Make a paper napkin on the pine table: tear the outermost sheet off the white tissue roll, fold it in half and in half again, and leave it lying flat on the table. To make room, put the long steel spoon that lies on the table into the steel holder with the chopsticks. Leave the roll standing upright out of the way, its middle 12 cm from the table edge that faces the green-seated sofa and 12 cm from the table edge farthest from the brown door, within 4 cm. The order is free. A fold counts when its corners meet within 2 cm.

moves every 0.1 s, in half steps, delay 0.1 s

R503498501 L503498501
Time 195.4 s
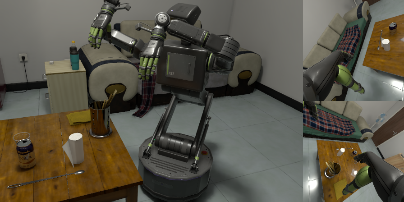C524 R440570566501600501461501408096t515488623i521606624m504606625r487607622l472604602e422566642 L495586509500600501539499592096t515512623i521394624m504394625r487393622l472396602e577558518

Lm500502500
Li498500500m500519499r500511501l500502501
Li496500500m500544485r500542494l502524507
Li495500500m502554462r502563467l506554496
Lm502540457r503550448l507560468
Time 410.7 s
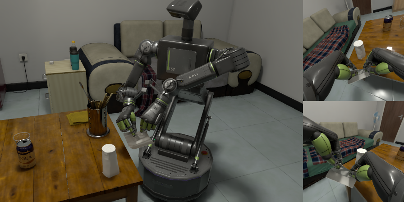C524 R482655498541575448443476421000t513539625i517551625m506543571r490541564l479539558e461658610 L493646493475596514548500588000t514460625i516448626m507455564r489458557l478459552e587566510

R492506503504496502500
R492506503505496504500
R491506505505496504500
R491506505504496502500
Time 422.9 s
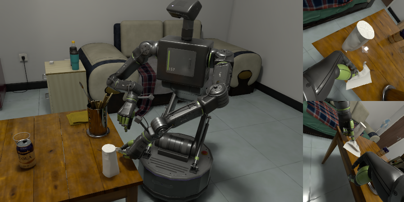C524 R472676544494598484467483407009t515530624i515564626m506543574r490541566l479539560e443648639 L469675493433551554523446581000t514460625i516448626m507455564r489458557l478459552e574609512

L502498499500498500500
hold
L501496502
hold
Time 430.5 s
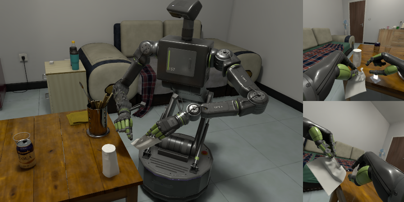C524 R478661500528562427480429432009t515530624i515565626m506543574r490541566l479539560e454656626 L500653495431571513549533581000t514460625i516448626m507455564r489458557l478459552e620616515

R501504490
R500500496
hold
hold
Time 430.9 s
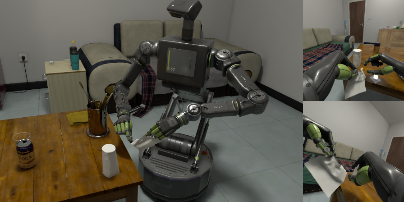C524 R478662498528562426479429433009t515530624i515565626m506543574r490541566l479539560e455656624 L500653495431571513549533581000t514460625i516448626m507455564r489458557l478459552e620616515

R503498498
R506496491
R509496488
R509496485
R511494484
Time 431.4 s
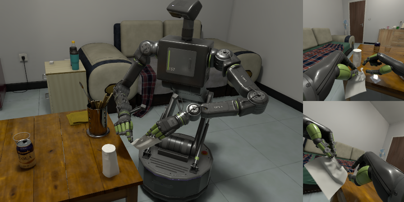C524 R479662497528562426479429433009t515530624i515565626m506543574r490541566l479539560e456657622 L500653495431571513549533581000t514460625i516448626m507455564r489458557l478459552e620616515

R513494483501498502500
R510496486
R506496491
hold
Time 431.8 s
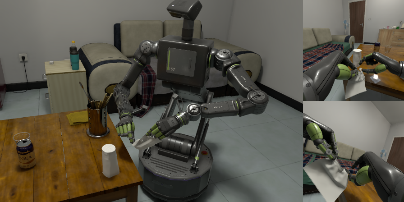C524 R481661493528562427480429432009t515530624i515565626m506543574r490541566l479539560e456657618 L500653495431571513549533581000t514460625i516448626m507455564r489458557l478459552e620616515

R502496499
hold
hold
hold
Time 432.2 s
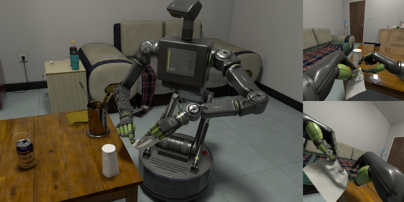C524 R481661492528562427480429432009t515530624i515565626m506543574r490541566l479539560e457657617 L500653495431571513549533581000t514460625i516448626m507455564r489458557l478459552e620616515

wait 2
R516498507510498501500 L514498508500502500500
R531496512518496503500 L529498513500504500500
R536496513523494502500 L536498516498504501500
R534498514524494504500 L534498517498504501500
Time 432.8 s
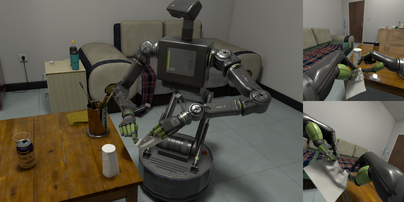C524 R486661494529569433482435426009t515530624i515565626m506543574r490541566l479539560e455656616 L504653496431571514550533580000t514460625i516448626m507455564r489458557l478459552e623615516

R533496512524494504500 L533498515500504500500
R533496512523494502500e478476471 L532498513500506500500
R531498512523494502500e480476468 L530498514
R530498510524492501500e486480466 L529498513500504500500
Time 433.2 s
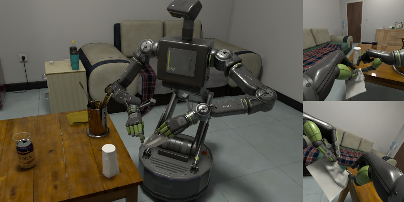C524 R493661497530580448487449415009t515530624i515565626m506543574r490541566l479539560e450651611 L511653499431571516553534578000t514460625i516448626m507455564r489458557l478459552e631614519

R530498510524492501500e492480465 L526498512500504500500
R527498509523492502500 L523498511499504498500
R527498509523492502500 L523498511499504498500
R524498509523492502500 L522498510500504500500
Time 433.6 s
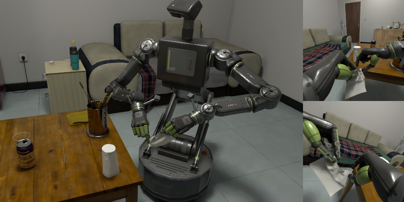C524 R499662499531588465493465406009t515530624i515565626m506543574r490541566l479539560e448647604 L517653502432571518555533576000t514460625i516448626m507455564r489458557l478459552e636612521

R520498506520494502500 L520498509
R514500503517494501500 L512500509
R511500503517494501500 L509498506500502500500
R508498502515494502500 L508498505
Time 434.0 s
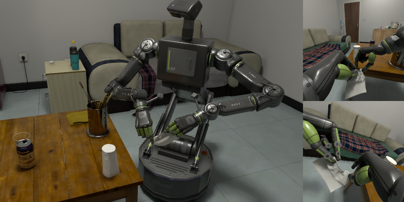C524 R503663501531593480498480402009t515530624i515565626m506543574r490541566l479539560e448644597 L521653503432571519556533576000t514460625i516448626m507455564r489458557l478459552e640610523

R511498503514494500500 L509498504
R511500503514496500500 L510498505
R507498503
R502498503503498501500
